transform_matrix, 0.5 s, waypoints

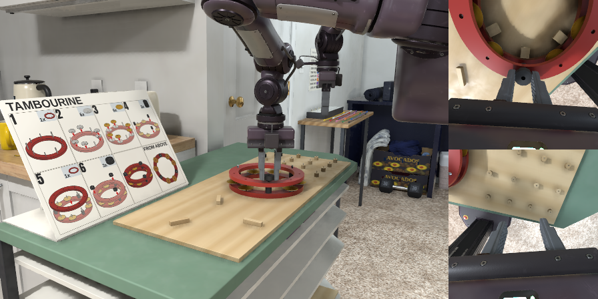R 379 -289 195, 0 0 -100, 32 -95 0, 51. L 405 56 67, 0 0 -100, -86 -51 0, 24. Base. Camera 24 887 334, 51 -83 -22, -85 -52 0
right matrix: 0.947 0.320 0.000 0.379 0.320 -0.947 0.003 -0.289 0.001 -0.003 -1.000 0.195; gripper: 0.051
left matrix: 0.512 -0.859 0.003 0.405 -0.859 -0.512 -0.004 0.056 0.005 -0.001 -1.000 0.067; gripper: 0.024
base: 0.000 0.000 0.000

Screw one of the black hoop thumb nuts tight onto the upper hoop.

right matrix: 0.947 0.320 0.000 0.379 0.320 -0.947 0.003 -0.289 0.001 -0.002 -1.000 0.195
left matrix: -0.520 -0.854 -0.003 0.405 -0.854 0.520 -0.003 0.055 0.004 0.001 -1.000 0.066; gripper: 0.014
